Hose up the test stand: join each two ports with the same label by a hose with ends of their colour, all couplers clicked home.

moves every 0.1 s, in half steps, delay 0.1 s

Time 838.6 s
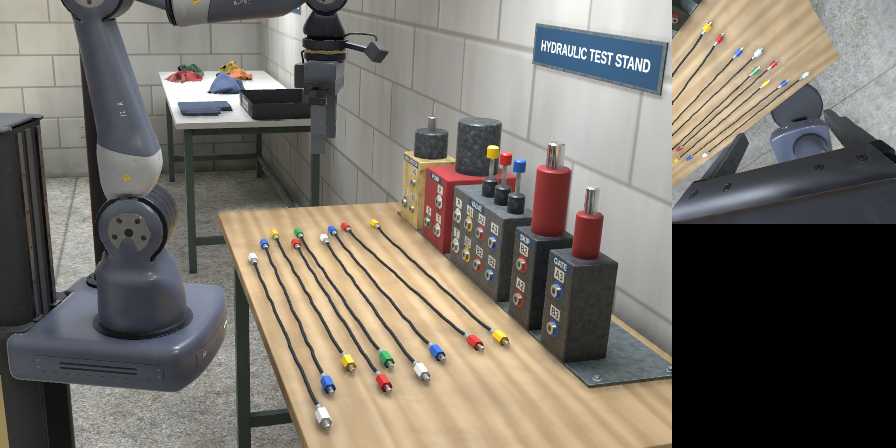C517 R490563560500600500486500401110e407505560

hold
R500504500
R500518500e500518500
R499534497e500536500
R499546497e500544500
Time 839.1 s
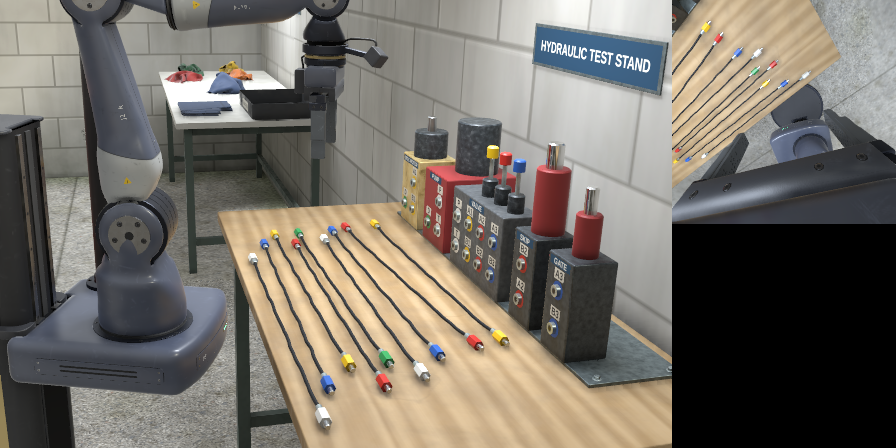C517 R490566560500600500486500401110e407506560

R501550498e500542500
R500546500e500540500
R498540499e500540500
R498538499e500540500
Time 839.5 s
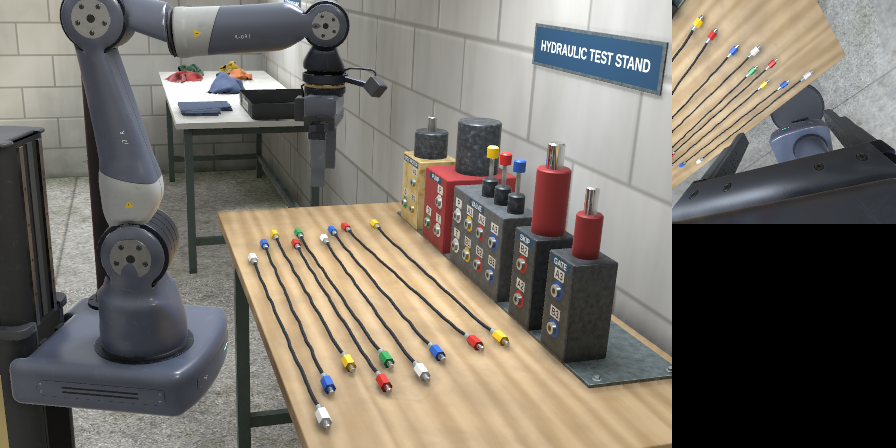C517 R490577560500600500486500401110e407516560

R501532498e500540500
R501516498e500530500
hold
hold
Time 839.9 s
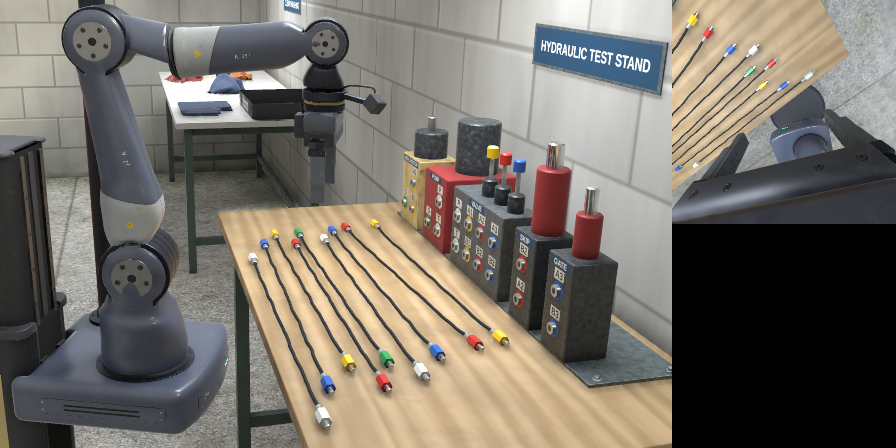C517 R490582560500600500486500401110e407524560

hold
hold
hold
B499503502
B497510506
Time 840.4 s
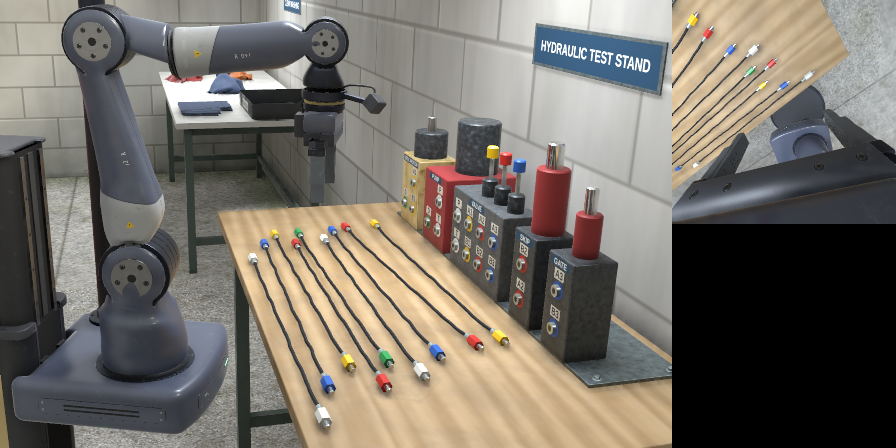C517 R490582560500600500486500401110e407524560

B494520511
B490530516
B487538521
B485545525
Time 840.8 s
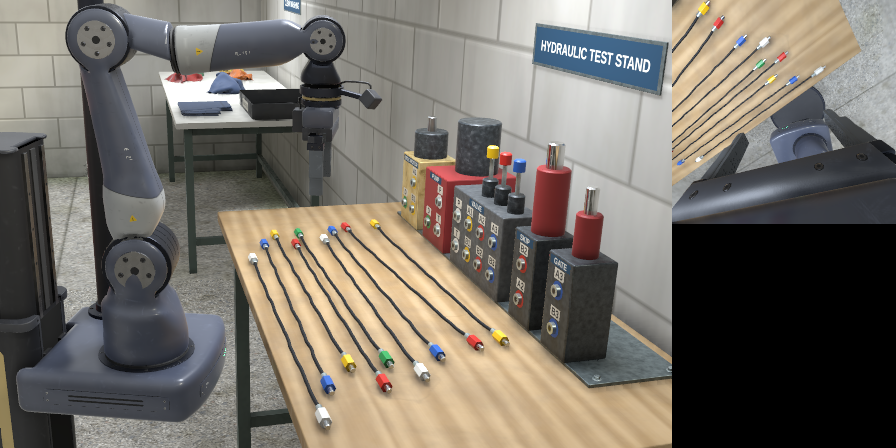C517 R488582573500600500490500400110e405524569

B483551529
B481556532
B479559533
B478562535
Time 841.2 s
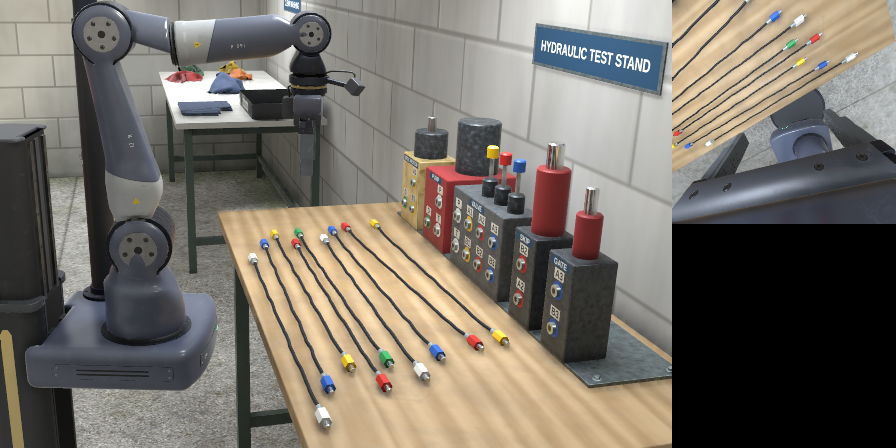C517 R482582606500600500499500400110e400524592

B478564536
B479562535
B479561535
B480558533
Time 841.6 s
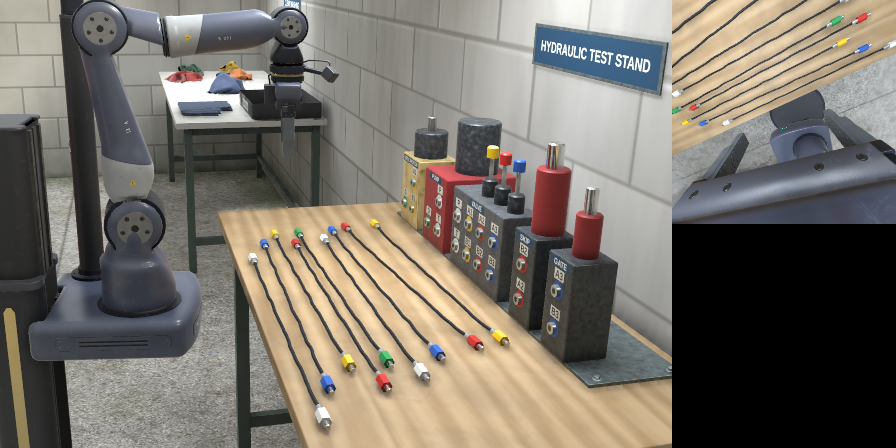C517 R471582643500600500510500401110e391524620

B482553530
B484547527
B486540523
B489533518
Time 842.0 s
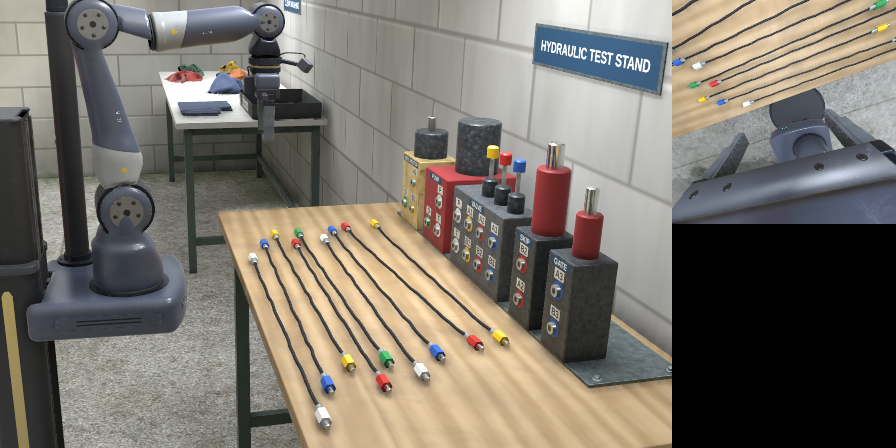C517 R458582672500600500519500402110e380524643

B493524513
B495516509
B499506504
B509501500
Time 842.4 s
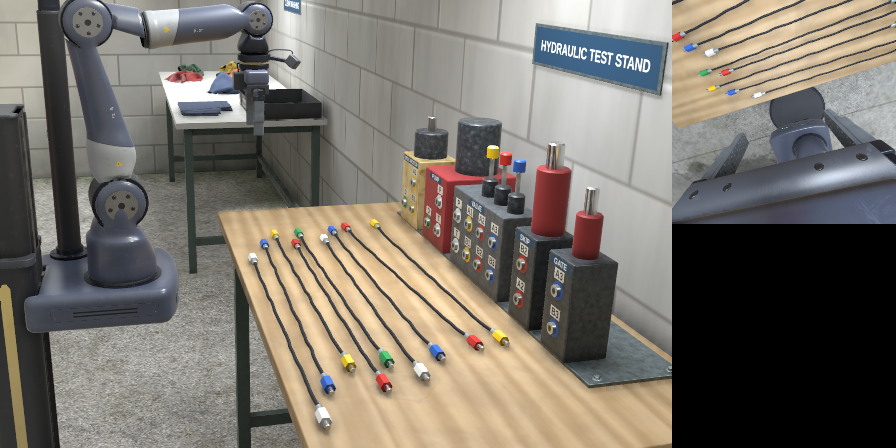C517 R452582684500600500523500403110e374524654

B525499500
B537500500
B539500500
B530500500
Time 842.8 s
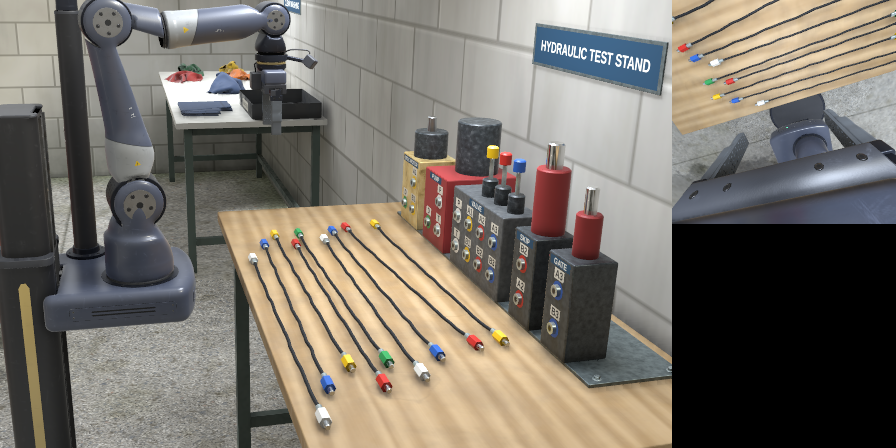C517 R464582687500600500523500403110e383524657

B514500500
hold
hold
hold
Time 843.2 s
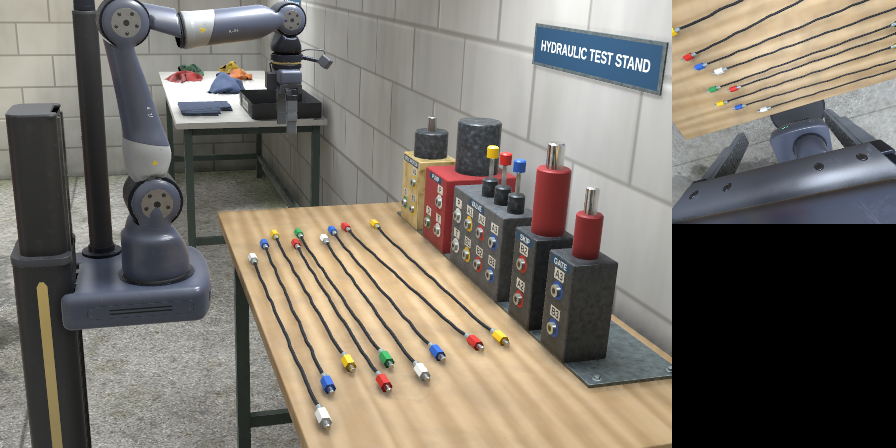C517 R469582688500600500523500403110e391524658

hold
hold
hold
E499500
E484499
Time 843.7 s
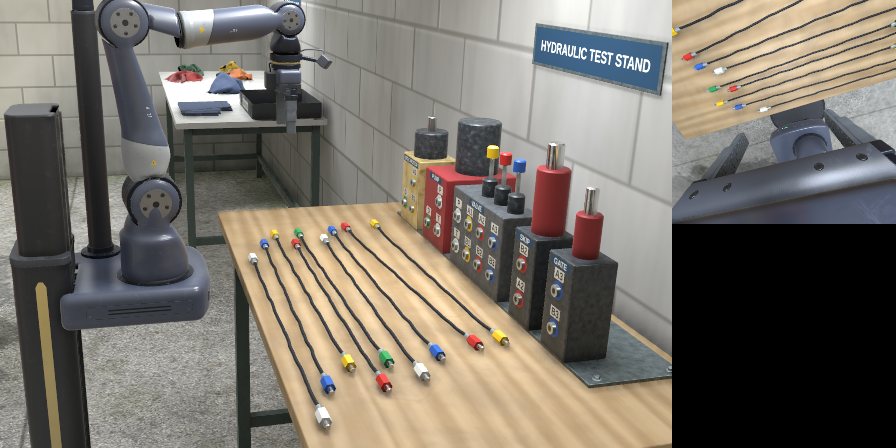C517 R469582688500600500523500403110e391524658

E455497
E422495
E398493
E390493
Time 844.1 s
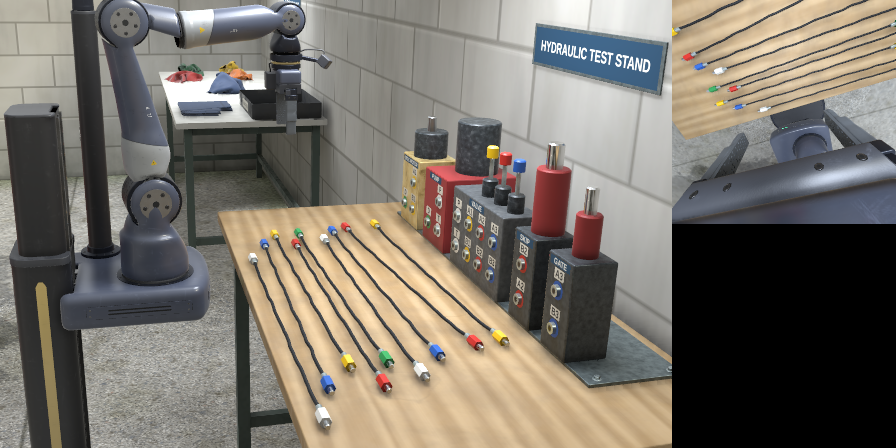C517 R469582688500600500523500403110e391524658

E401494
E431496
hold
hold
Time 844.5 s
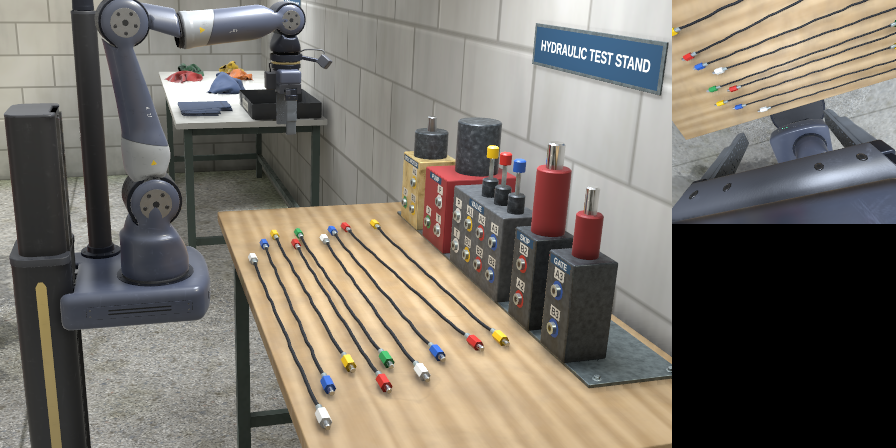C517 R469582688500600500523500403110e391524658

hold
hold
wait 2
R500500500500500500460
R503506506500498500460
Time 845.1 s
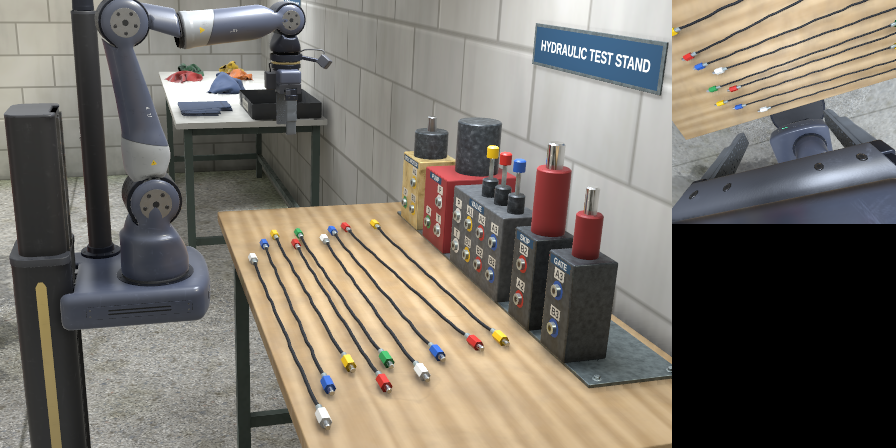C517 R469582688500600500523500403110e391524658

R506514515500492498460
R515530532503482494460
R521542547503472490460
R525548553505468490460
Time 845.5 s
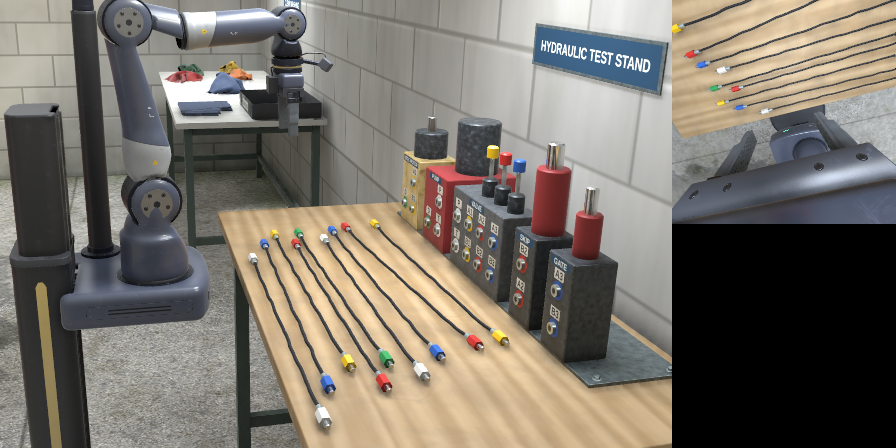C517 R471586692502600500529500404080e393524659

R524548555505466488465
R524550555507466489500
R522550555507466491500
R522552555507464491500
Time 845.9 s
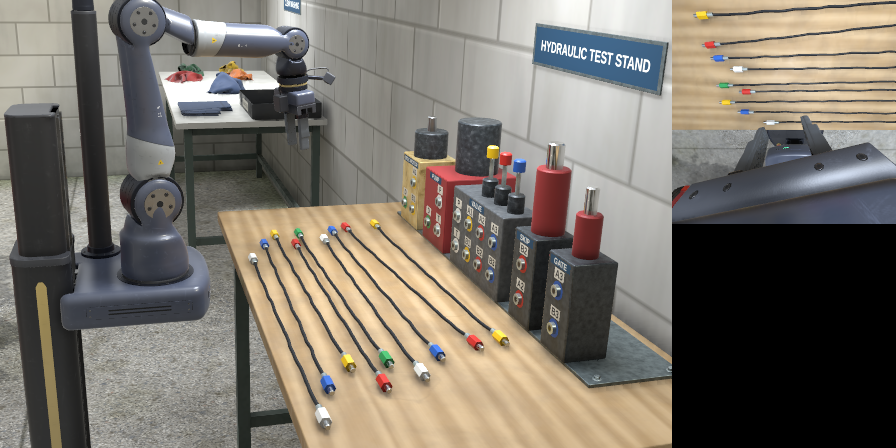C517 R476597704509599505553500415044e399524661

R522552555509464491500
R522552555509466491500
R522552555509466491500
R521552552511466491500
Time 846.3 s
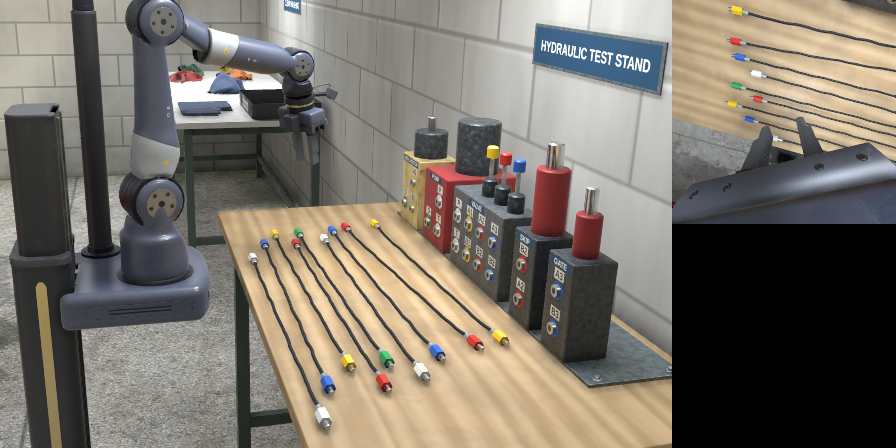C517 R481608717513598514574500432036e407524666

R519554552511466493500
R519554552511466493500
R519554550511466493500
R517556548513466495500
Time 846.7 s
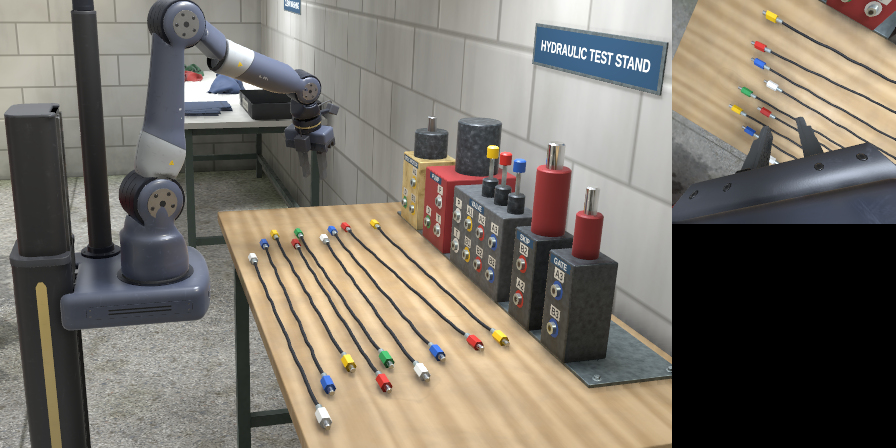C517 R486621729513596525589500454036e416526673

R517558548512466497500
R517558546512466497500
R515560544512464497500
R512562539512464497500
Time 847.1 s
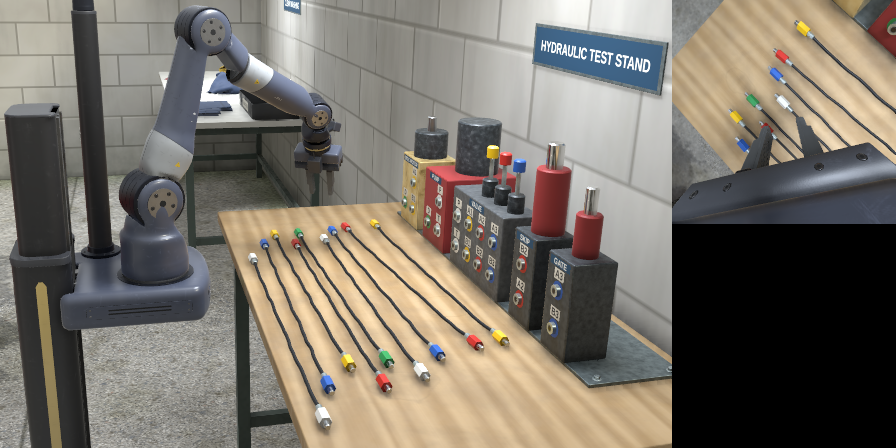C517 R490634740507593536598500479036e429530681

R510562537512466497500
R507564531512466499500
R505560525512466499500
R502550516510472501500
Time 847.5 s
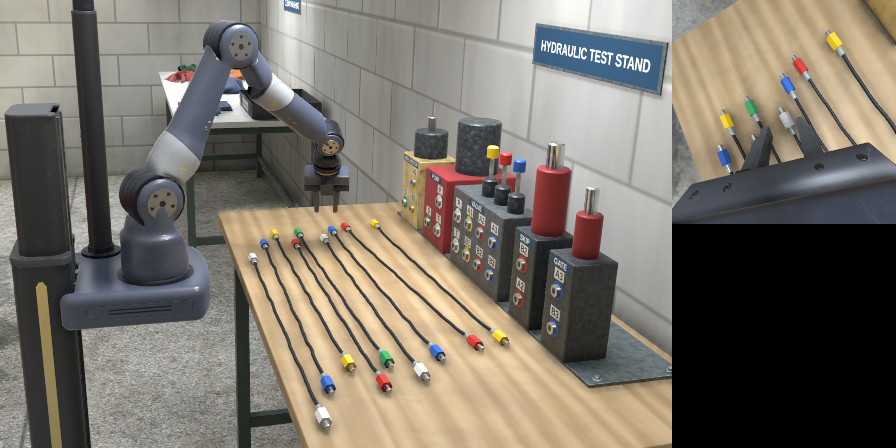C517 R492648749497589545600500506036e442538689

R499538508508478501500
R498522500504488500500
R498510498502496500500
hold
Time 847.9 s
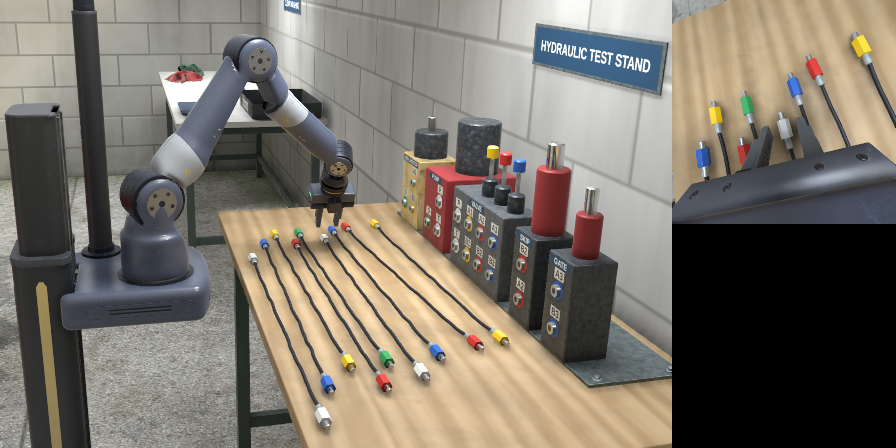C517 R493657751489587549597500522036e450545692

hold
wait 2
R498498498
R496496496
hold
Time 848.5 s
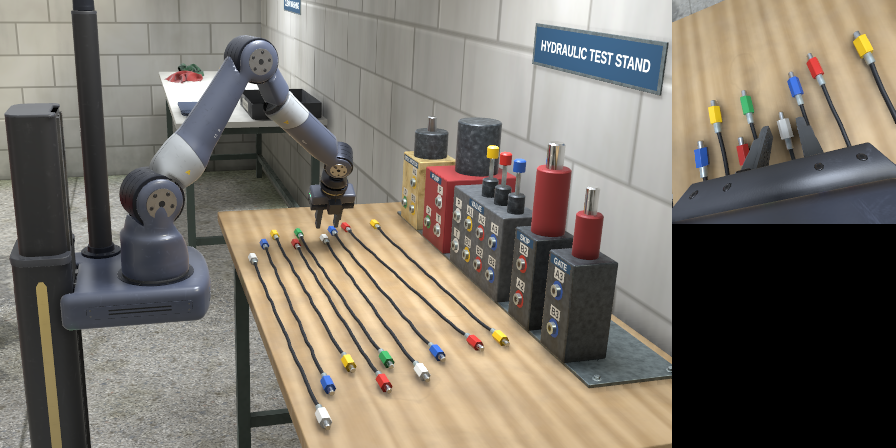C517 R492657751488586549597500523036e451545692

hold
hold
R498514500500500498497
R496530500
R496540500500498500500
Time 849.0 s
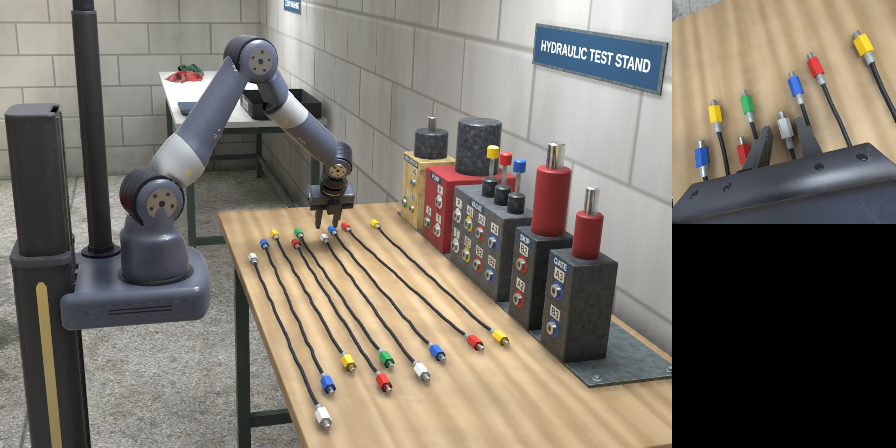C517 R492658751489587549597500523033e451545693

R498544498
R498530498
R498516498
hold
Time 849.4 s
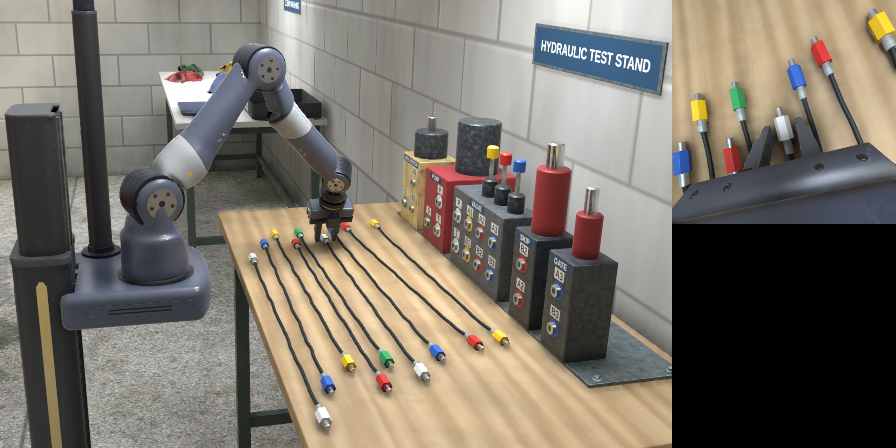C517 R492667751488587549597500524033e455550695

hold
R498498498500500500467
R498500498
hold
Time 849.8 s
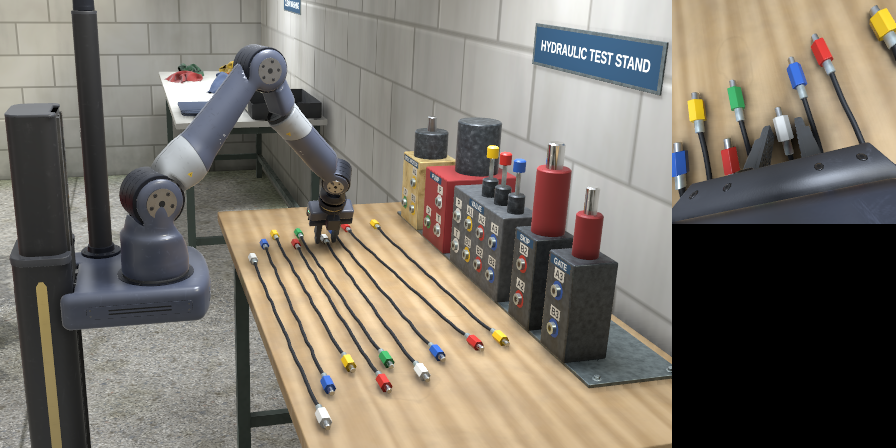C517 R492668751488587549597500524028e455550696

hold
hold
hold
R498494498
R500484498
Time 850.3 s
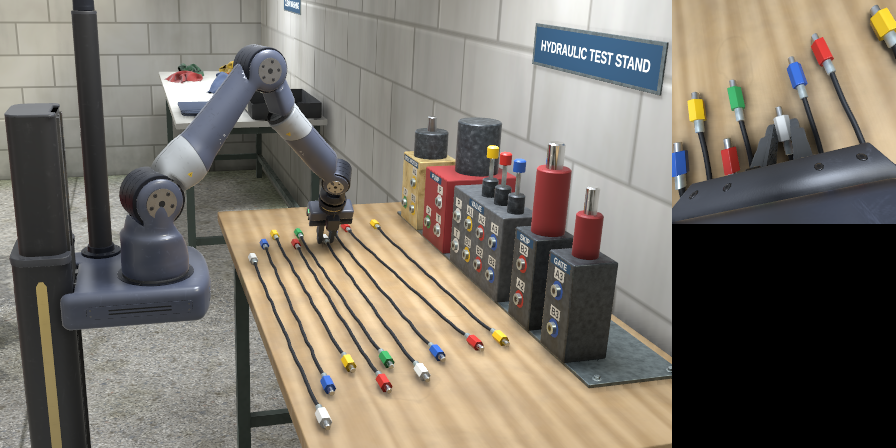C517 R492668751488587549597500524020e455550696

R500468498500506500500
R502456500500512500500
R504448500500522500500
R508448499500530500500
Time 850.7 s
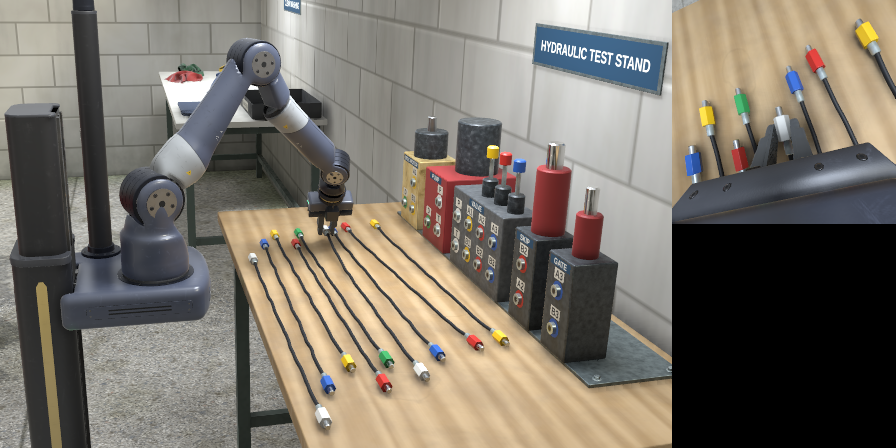C517 R492661751492587549599500517020e452547694

R513450495500534500500
R519452494500536500500
R525456489500536500500
R532462481500536500500
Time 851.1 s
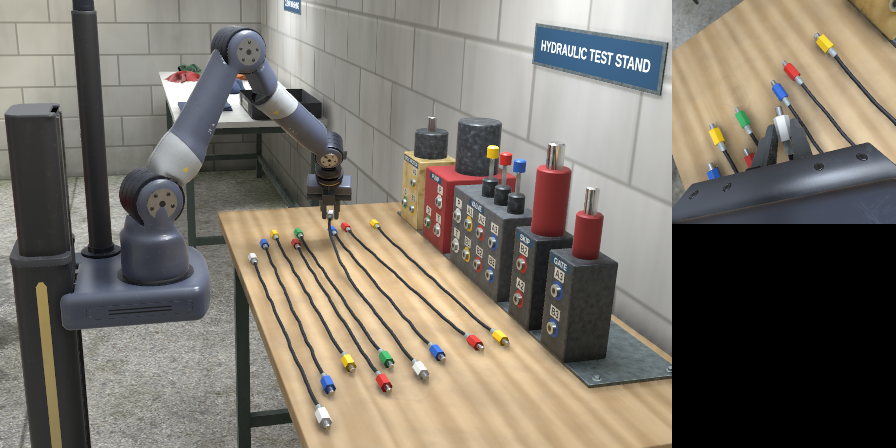C517 R496650751505587549600500490020e444540690

R537474474500536500500
R540482468500536500500
R542490464500536498500
R540494464500534498500
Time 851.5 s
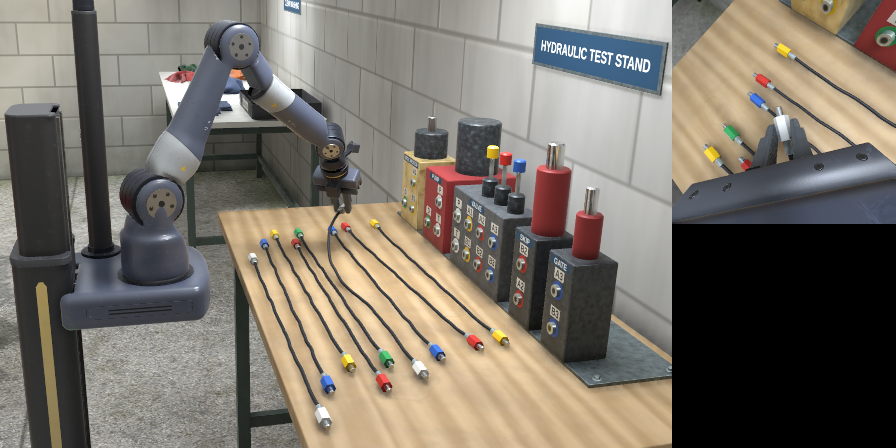C517 R504645745518587546593500463020e441537686

R540500464500534500500
R542504466500534500500
R543508470500536500500
R545510473500536500500
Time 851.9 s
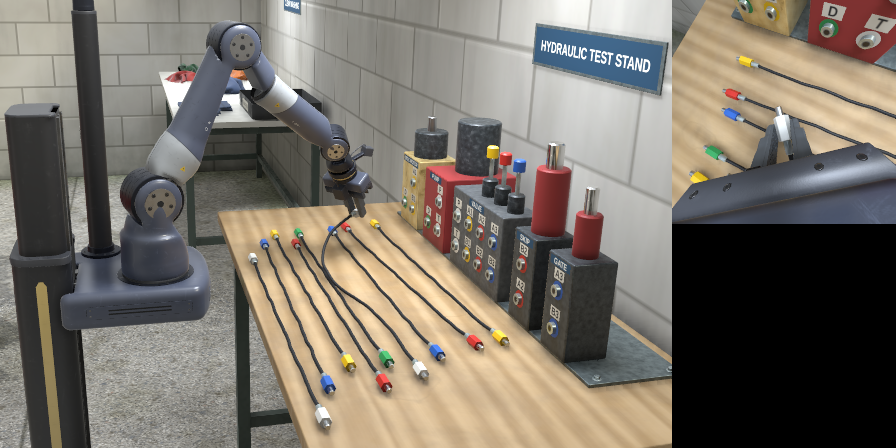C517 R514646738530587540580500440020e442537685

R547514479500536500500
R546518485500536500500
R547520489500536498500
R545518493500534498500
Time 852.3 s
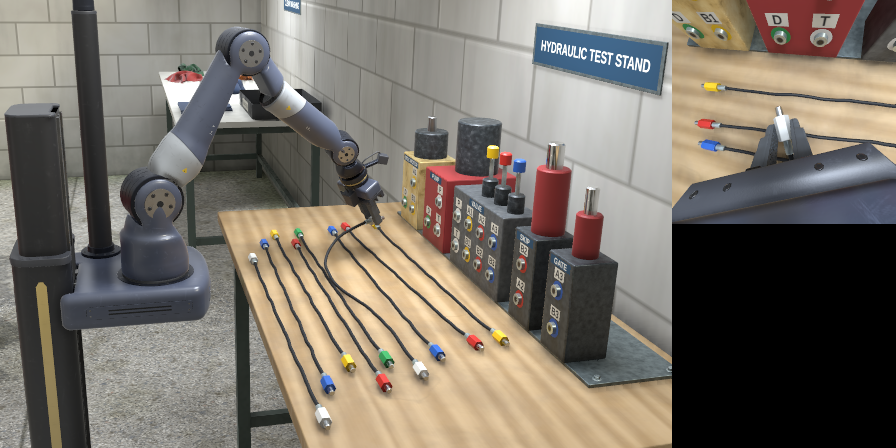C517 R524649734539587530561500421020e447540687

R545516497500536500500
R546516501500536500500
R546514503500534500500
R544510503500532500500
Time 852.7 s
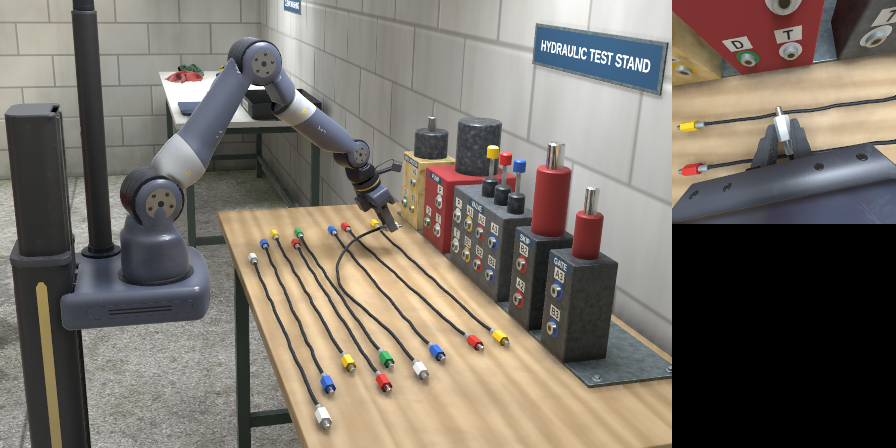C517 R535654734546587518538499407020e453546691

R538506504502524500500
R532502503502512500500
R524500503
R516498502500502500500
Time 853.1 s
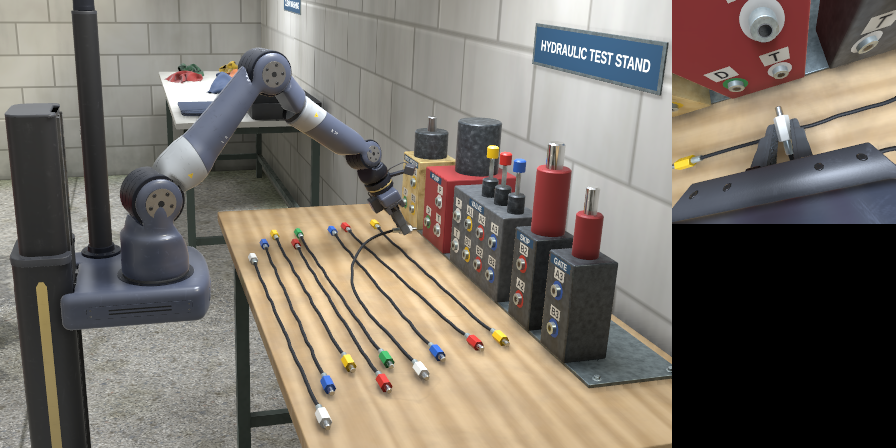C517 R543655735548587512524500403020e458552695

R508498501
hold
hold
R509496493
R517496488
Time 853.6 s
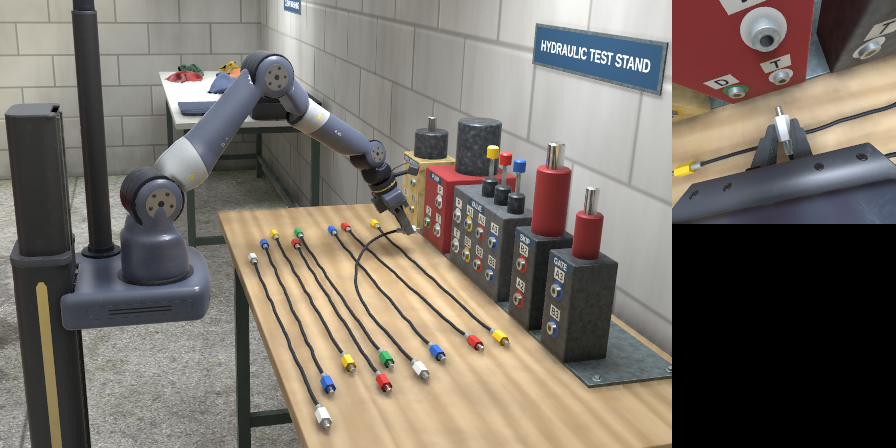C517 R545655735548587511523500403020e459553695

R521498488
R523498490
R523498494500502498500
R520498498
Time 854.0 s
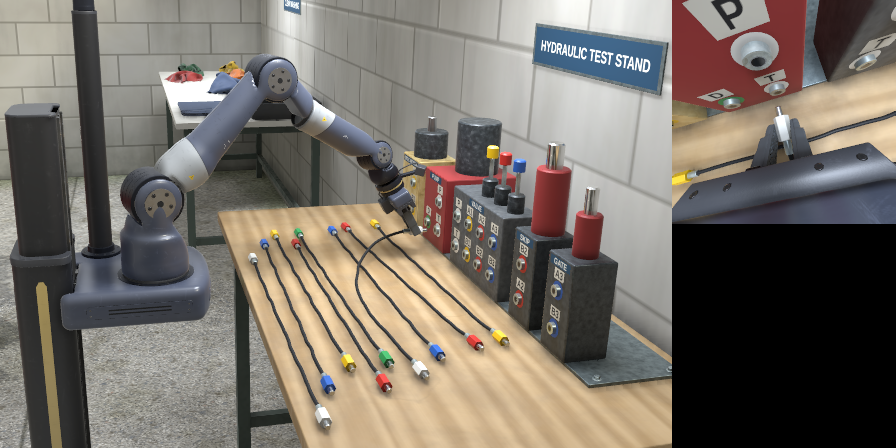C517 R550655733548587511524500403020e461555694

R520498502
R522498502
R524496503
R528496505502500498500
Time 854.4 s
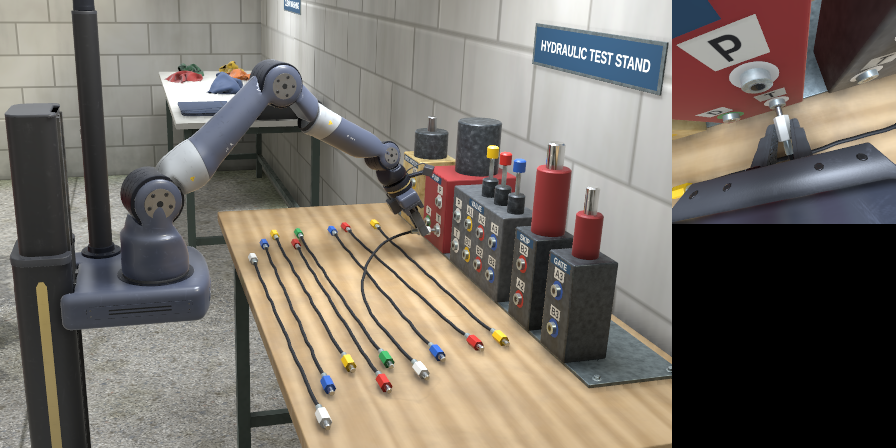C517 R555655734548587511523500403020e464559695

R530496505502500496500
R534496506
R531496507503500492500
R526494505
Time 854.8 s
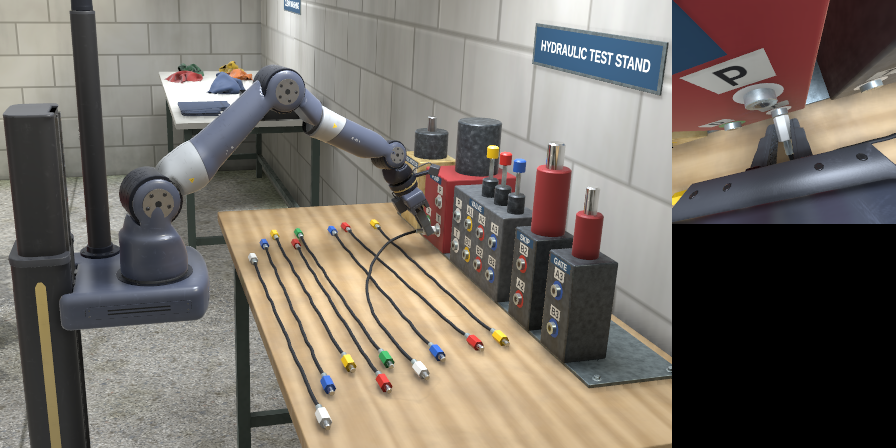C517 R558655735547588511523500403020e466562695

hold
R524494505
R510496501503500494500
R496498498
R494498497502500496500
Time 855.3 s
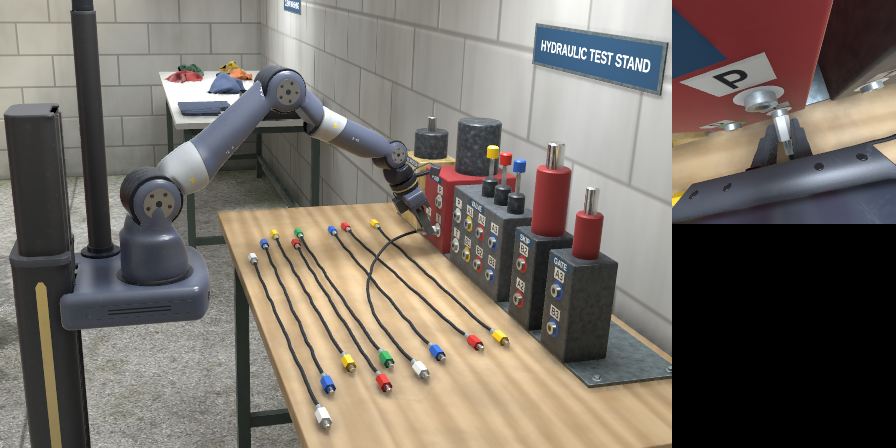C517 R558655735547587511523500403020e466561695

hold
hold
R498498498500500500516
R498496498
R492486497
